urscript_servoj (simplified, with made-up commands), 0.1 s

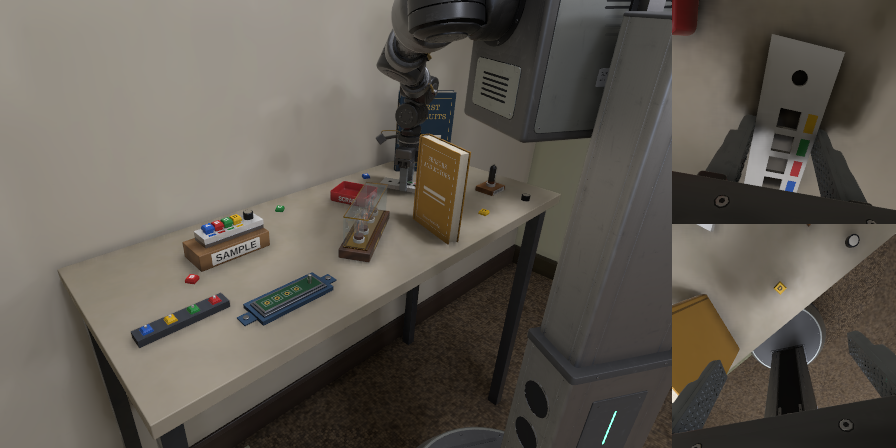R joints 118 6 -118 128 -54 8 -153, 379 -79 283, 0 0 -100, 0 -100 0, 110. L joints 73 -8 -118 32 -62 11 10, 607 71 22, 0 0 -100, 78 -62 0, 50. Torso joints 928. Camera -578 568 541, 86 -20 -46, -23 -97 0
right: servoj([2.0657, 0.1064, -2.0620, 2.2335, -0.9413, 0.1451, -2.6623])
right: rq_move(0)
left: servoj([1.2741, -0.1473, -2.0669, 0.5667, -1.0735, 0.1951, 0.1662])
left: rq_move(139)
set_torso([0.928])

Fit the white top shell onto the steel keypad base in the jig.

right: servoj([2.0662, 0.1041, -2.0610, 2.2335, -0.9416, 0.1455, -2.6600])
left: servoj([1.3566, -0.0313, -1.9662, 0.8347, -1.1393, 0.0881, 0.2301])
left: rq_move(162)
